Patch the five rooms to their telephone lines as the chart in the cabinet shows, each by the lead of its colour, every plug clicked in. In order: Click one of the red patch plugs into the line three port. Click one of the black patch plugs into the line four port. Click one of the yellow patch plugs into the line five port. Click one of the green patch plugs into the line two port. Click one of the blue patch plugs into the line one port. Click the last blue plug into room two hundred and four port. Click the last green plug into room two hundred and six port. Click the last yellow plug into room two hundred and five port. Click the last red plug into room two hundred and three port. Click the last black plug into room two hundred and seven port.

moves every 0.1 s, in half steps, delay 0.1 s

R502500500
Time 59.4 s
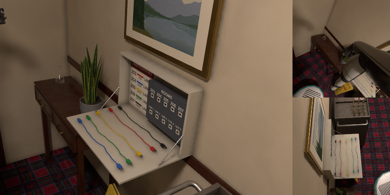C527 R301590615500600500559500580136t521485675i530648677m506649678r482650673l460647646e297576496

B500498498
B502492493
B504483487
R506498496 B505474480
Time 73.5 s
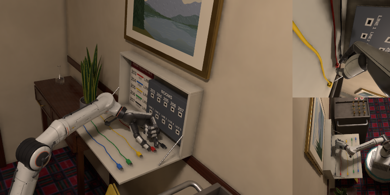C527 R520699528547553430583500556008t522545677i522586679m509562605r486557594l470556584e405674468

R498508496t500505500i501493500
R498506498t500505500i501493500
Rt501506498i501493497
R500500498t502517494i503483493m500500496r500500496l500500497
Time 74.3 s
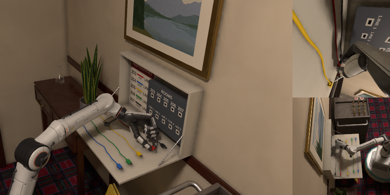C527 R520699528549553431582500558000t521551676i525580678m509562600r486557590l470556581e404673467

R498466496502492500500t505527490i502470487m500500496r500501496l501501497
R498476498t507530489i506469486m500500496r500501496l500501497
R498486498500498500500t507530488i506469486m500500496r500501496l500501497
Rm500500496r499501496l500501497
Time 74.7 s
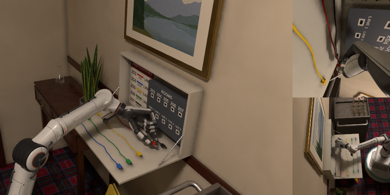C527 R520693528552554433579500561000t520551676i523580678m509562595r486558584l470558576e403673465

Rm500500496r499501496l500501497
hold
R498496496m500501497r500502498l500501498
R494484496
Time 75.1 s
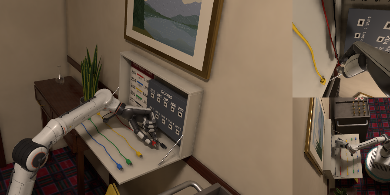C527 R520692528552553433579500561000t520551676i523580678m509563591r486559580l469559573e403673465

R488468493500496500500
R484460495502490500500m500501499r499502499
R482460495502482500500
R484470499500472500500
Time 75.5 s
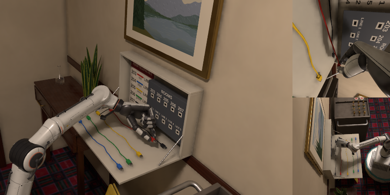C527 R517686527555554436575500566000t520551676i523580678m509564589r486561579l469559572e402672463

R486476501500466498500
R486482503502462500500
R486484503502462500500
R488482503502462500500
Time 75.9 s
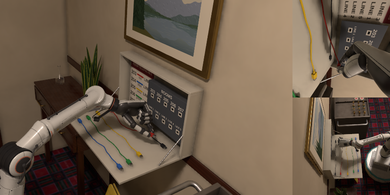C527 R515681529572553454554500584000t520551676i523580678m509564589r485561579l469559572e393668449

R488484503502460500500
R488484503504460500500
R490486503504462502500t508530488
R494488504502462502500
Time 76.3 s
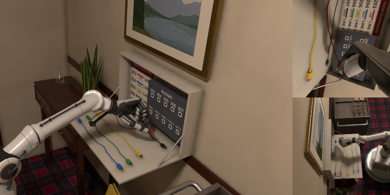C527 R513678532581553474531500595000t520551676i523580678m509564589r485561579l469559572e388667442

R496490506502462500500
R498494506502462500500
R502496506502462500500
R503498508502462500500
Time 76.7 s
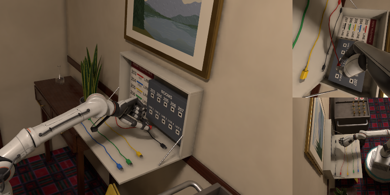C527 R512677535585552501499500600000t523551676i523580678m509564589r485561579l469559572e384667438

R503498508502462502500
R503498508502462502500
R503496510502462500500
R505498510502462500500t504530488
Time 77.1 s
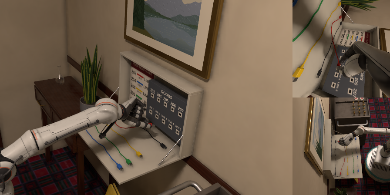C527 R513676539582552525471500596000t523551676i523580678m509564589r485561579l469559572e388667440

R509500511502462500500
R521506514502466502500
R531510514502472502500
R539516515500480502500
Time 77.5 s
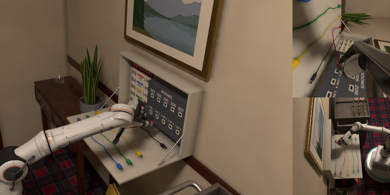C527 R516677543573552545448499586000t522551676i523580678m509564589r485561579l469559572e399668445

R539516515500488500500
R531510514502494500500
R519502509502496500500
R510498503
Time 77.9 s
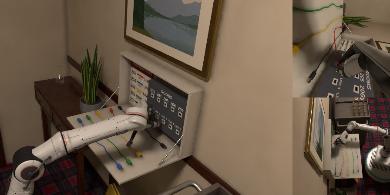C527 R523680547569552550443498582000t522551676i523580678m509564589r485561579l469559572e409671449

hold
R498498498
hold
hold
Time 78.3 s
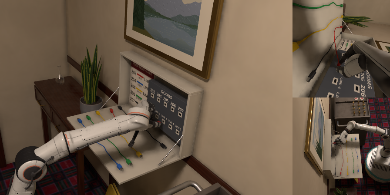C527 R523680547569552550443498582000t522551676i523580678m509564589r485561579l469559572e410671449

hold
R502496502
R506496504
R506498504
R506498502
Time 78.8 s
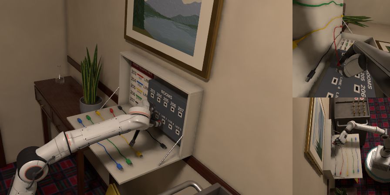C527 R525680548569552550442498582000t522551676i523580678m509564589r485561579l469559572e411671450

R506496502
R506496502
R508498503
R508498503
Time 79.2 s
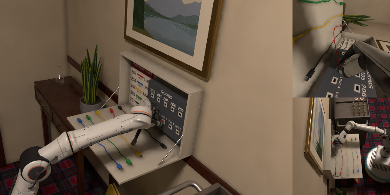C527 R526679549569552550442498582000t522551676i523580678m509564589r485561579l469559572e413672451

R506498502
hold
hold
R506500500t503529489
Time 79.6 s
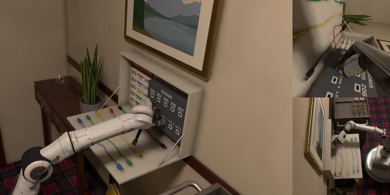C527 R527679549569552550443498582000t522551676i523580678m509564589r485561579l469559572e414672452

R514500503
R517500507
R517502507
R514502505
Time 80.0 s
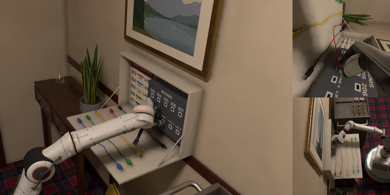C527 R528679550569552550442498582000t523551676i523580678m509564589r485561579l469559572e416674453

hold
hold
R506502500
R502502498t502523492i504476490
R502502498t500508498i501492498
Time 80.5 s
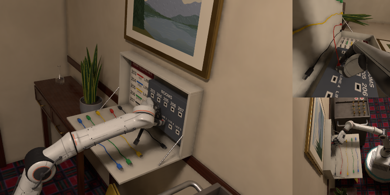C527 R528679550569552550442498582000t522551676i523580678m509564589r485561579l469559572e416673453

Rt501500500i500501500
Rt501499500i500501500
Rt501498500i500502500
Rt500498500
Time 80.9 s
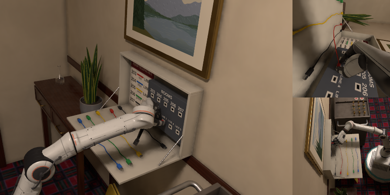C527 R528679550569552550442498582003t522549676i523582679m509564589r485561579l469559572e416673452

Rt500495499i499506499m500499502r500499502l500499502
Rt499494500i499508499m500501505
Rt499496500i499508499m500499507r500497508l501497507
Ri499504500m500498511r500498505l501499504
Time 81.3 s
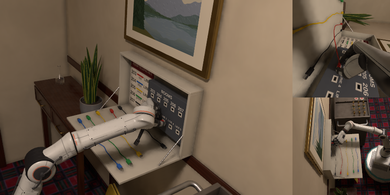C527 R529680550569552550443498582010t522544676i522587678m509564591r485560581l468559573e416673453

R496496496i499500500r501496506l501498508
R489490491m500501505r500499507l501499506
R479484484t500496500i500503500m500500503
R466474475t500492500i500508500m499500503r500501505
